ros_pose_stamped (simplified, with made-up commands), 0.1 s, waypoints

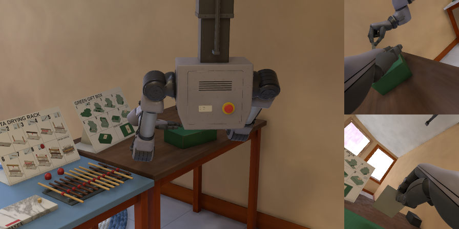R 731 0 1005, 62 56 -55, 44 33 83, 0, tips 15 40 124, 21 51 125, 5 50 125, -12 43 55, -28 40 50. L 545 160 882, 17 -34 -93, -48 79 -38, 29, tips 55 -104 74, 30 -143 97, 5 -153 102, -20 -144 97, -44 -122 85. Base. Camera -1813 244 1707, 96 -5 -28, -5 -100 0
right_pose: {position: {x: 0.7310, y: 0.0003, z: 1.0053}, orientation: {x: 0.377, y: 0.796, z: 0.438, w: 0.182}}
right_gripper: {position: 0.0000}
right_thumb: {thumb_x: 0.0151, thumb_y: 0.0396, thumb_z: 0.1239}
right_index: {index_x: 0.0207, index_y: 0.0507, index_z: 0.1253}
right_middle: {middle_x: 0.0050, middle_y: 0.0504, middle_z: 0.1251}
right_ring: {ring_x: -0.0118, ring_y: 0.0426, ring_z: 0.0555}
right_little: {little_x: -0.0277, little_y: 0.0401, little_z: 0.0504}
left_pose: {position: {x: 0.5446, y: 0.1602, z: 0.8821}, orientation: {x: -0.263, y: 0.945, z: -0.190, w: 0.037}}
left_gripper: {position: 0.0294}
left_thumb: {thumb_x: 0.0554, thumb_y: -0.1037, thumb_z: 0.0744}
left_index: {index_x: 0.0303, index_y: -0.1429, index_z: 0.0966}
left_middle: {middle_x: 0.0050, middle_y: -0.1532, middle_z: 0.1018}
left_ring: {ring_x: -0.0201, ring_y: -0.1445, ring_z: 0.0973}
left_little: {little_x: -0.0442, little_y: -0.1217, little_z: 0.0851}
base: {forward: 0.0000, left: 0.0000, turn_left: 0.000}

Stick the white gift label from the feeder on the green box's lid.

right_pose: {position: {x: 0.7312, y: 0.0006, z: 1.0046}, orientation: {x: 0.378, y: 0.795, z: 0.437, w: 0.184}}
right_thumb: {thumb_x: 0.0162, thumb_y: 0.0498, thumb_z: 0.1201}
right_index: {index_x: 0.0199, index_y: 0.0443, index_z: 0.1230}
right_middle: {middle_x: 0.0050, middle_y: 0.0456, middle_z: 0.1220}
right_ring: {ring_x: -0.0116, ring_y: 0.0423, ring_z: 0.0558}
right_little: {little_x: -0.0274, little_y: 0.0397, little_z: 0.0506}
left_pose: {position: {x: 0.6331, y: 0.1747, z: 0.8706}, orientation: {x: -0.319, y: 0.931, z: -0.166, w: 0.057}}
left_gripper: {position: 0.0291}
left_thumb: {thumb_x: 0.0564, thumb_y: -0.1037, thumb_z: 0.0752}
left_index: {index_x: 0.0303, index_y: -0.1427, index_z: 0.0969}
left_middle: {middle_x: 0.0050, middle_y: -0.1532, middle_z: 0.1015}
left_ring: {ring_x: -0.0196, ring_y: -0.1444, ring_z: 0.0971}
left_little: {little_x: -0.0442, little_y: -0.1216, little_z: 0.0854}
base: {forward: -0.0002, left: 0.0002, turn_left: 0.000}
